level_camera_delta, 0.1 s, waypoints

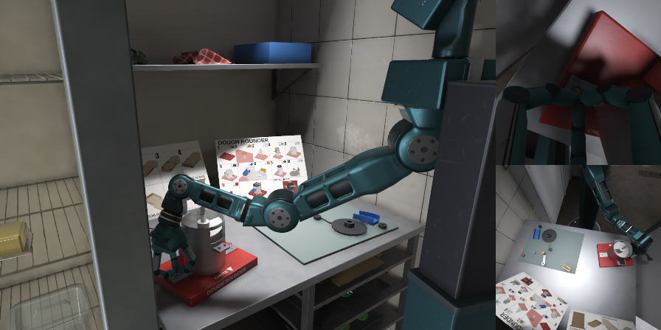R -200 548 794, 8 99 9, 67 -12 73, 10, tips 0 -13 136, 12 7 136, -12 7 136. Base. Camera 601, 0 29 96, 100 1 0

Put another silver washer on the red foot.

R499501500501502500490t500503498i497498498m503498498 B501500500
